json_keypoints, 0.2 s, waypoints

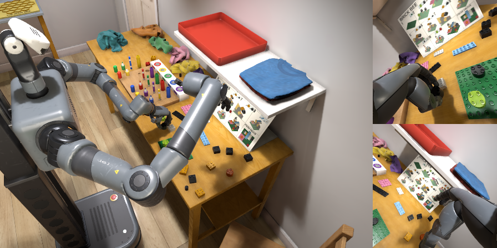R 603 -196 339, -1 1 -100, 96 30 0, 96, tips 17 -13 122, 29 106 123, 6 107 125, -18 107 121. L 499 68 60, 0 0 -100, -96 -29 0, 23, tips 17 -28 123, 25 -67 124, 6 -67 124, -13 -40 60. Base. Camera 194 -824 1045, 30 62 -72, 90 -43 1
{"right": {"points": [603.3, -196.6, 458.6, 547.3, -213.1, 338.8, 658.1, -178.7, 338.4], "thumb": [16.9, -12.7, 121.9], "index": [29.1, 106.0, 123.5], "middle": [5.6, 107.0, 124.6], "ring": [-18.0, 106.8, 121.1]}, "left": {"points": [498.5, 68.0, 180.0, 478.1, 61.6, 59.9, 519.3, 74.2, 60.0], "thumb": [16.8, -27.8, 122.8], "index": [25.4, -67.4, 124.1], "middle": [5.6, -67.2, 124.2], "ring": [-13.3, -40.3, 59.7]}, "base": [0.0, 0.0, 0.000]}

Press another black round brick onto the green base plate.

{"right": {"points": [603.7, -197.0, 458.5, 547.6, -213.4, 338.7, 658.4, -179.0, 338.3], "thumb": [16.8, -12.7, 121.9]}, "left": {"points": [505.1, 28.2, 189.8, 491.2, 26.1, 69.8, 519.3, 30.1, 69.8], "thumb": [19.8, -53.8, 113.8], "index": [24.5, -53.3, 120.0], "middle": [5.6, -52.8, 118.8], "ring": [-13.3, -41.3, 57.7]}}
